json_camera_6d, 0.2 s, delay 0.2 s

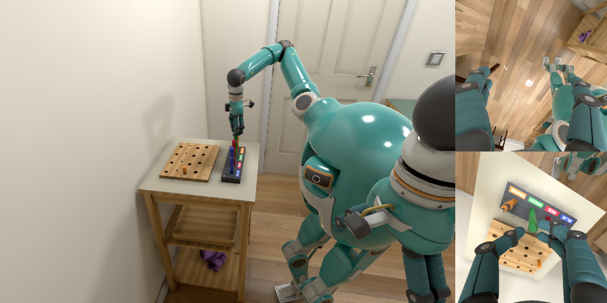R 34 -92 1051, 0 84 55, 36 51 -78, 20, tips 0 -19 145, 12 18 146, -12 17 146. L 206 163 333, 1 83 56, -26 -54 80, 126, tips 0 75 145, 12 -74 147, -12 -74 147. Base. Camera 1525, -1 -83 -55
{"right": {"position": [0.034, -0.092, 1.051], "rotation": [0.934, -0.198, 0.297, 0.357, 0.512, -0.781], "gripper": 0.020, "thumb": [0.000, -0.019, 0.145], "index": [0.012, 0.018, 0.146], "middle": [-0.012, 0.017, 0.146]}, "left": {"position": [0.206, 0.163, 0.333], "rotation": [-0.966, 0.148, -0.210, -0.257, -0.535, 0.805], "gripper": 0.126, "thumb": [0.000, 0.075, 0.145], "index": [0.012, -0.074, 0.147], "middle": [-0.012, -0.074, 0.147]}, "base": [0.000, 0.000, 0.000]}

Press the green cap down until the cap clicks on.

{"right": {"position": [0.034, -0.084, 1.056], "rotation": [0.934, -0.198, 0.296, 0.356, 0.512, -0.782], "gripper": 0.020, "thumb": [0.000, -0.018, 0.145], "index": [0.012, 0.018, 0.147], "middle": [-0.012, 0.017, 0.146]}, "left": {"position": [0.206, 0.163, 0.333], "rotation": [-0.966, 0.149, -0.210, -0.257, -0.535, 0.805], "gripper": 0.126, "thumb": [0.000, 0.075, 0.145], "index": [0.012, -0.074, 0.147], "middle": [-0.012, -0.074, 0.147]}, "base": [0.000, 0.000, 0.000]}
